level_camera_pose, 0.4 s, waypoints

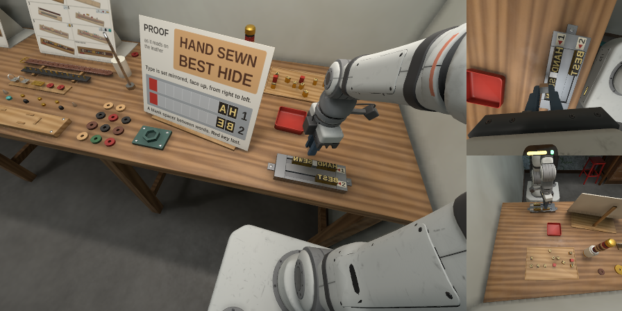R 222 464 342, 0 100 1, 2 1 -100, 17. Base. Camera 541, 0 83 56, 100 0 0
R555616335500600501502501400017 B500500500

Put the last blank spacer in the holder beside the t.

R555618319500600500478500402010 B501500500
